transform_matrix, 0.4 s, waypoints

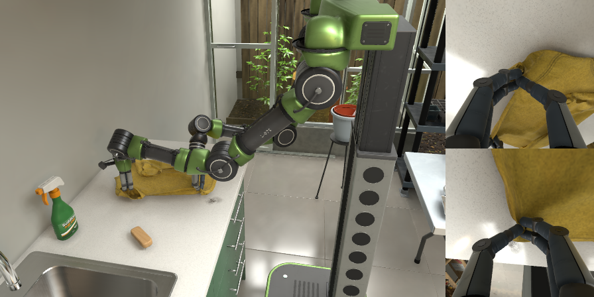R 491 102 179, 0 12 -99, 6 -99 -12, 0, tips 0 -3 141, 12 8 145, -12 7 144. L 741 183 211, 5 1 -100, 55 -84 2, 0, tips 0 2 141, 12 -5 144, -12 -7 145. Base. Camera 104 1168 994, 22 -84 -50, -97 -23 -5
right matrix: 0.998 0.057 -0.001 0.491 0.056 -0.991 0.118 0.102 0.006 -0.118 -0.993 0.179; gripper: 0.000; thumb: 0.000 -0.003 0.141; index: 0.012 0.008 0.145; middle: -0.012 0.007 0.144
left matrix: 0.834 0.549 0.053 0.741 0.550 -0.835 0.007 0.183 0.048 0.023 -0.999 0.211; gripper: 0.000; thumb: 0.000 0.002 0.141; index: 0.012 -0.005 0.144; middle: -0.012 -0.007 0.145
base: 0.000 0.000 0.000

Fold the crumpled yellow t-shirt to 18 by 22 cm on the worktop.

right matrix: 0.998 0.067 -0.002 0.489 0.066 -0.978 0.200 0.088 0.012 -0.200 -0.980 0.189; thumb: 0.000 0.017 0.128; index: 0.012 -0.011 0.135; middle: -0.012 -0.011 0.134
left matrix: 0.861 0.501 0.085 0.744 0.502 -0.865 0.012 0.145 0.079 0.032 -0.996 0.239; thumb: 0.000 -0.018 0.128; index: 0.012 0.014 0.134; middle: -0.012 0.012 0.134
